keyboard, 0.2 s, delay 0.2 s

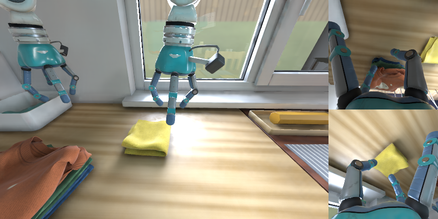R 18 133 264, -6 100 0, -99 -6 9, 41, tips 0 -27 123, 96 0 109, 0 27 123, -93 0 111. L -302 130 314, -1 100 0, 67 1 75, 47, tips 0 30 123, 96 0 108, 0 -30 124, -96 0 108. Base. Head 0 30. Camera 276, 0 50 87, 100 0 0

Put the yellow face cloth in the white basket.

R> d29 r1 s4 l1 z2 middle 0 1 0 L> d8 f1 s1 e6 x1
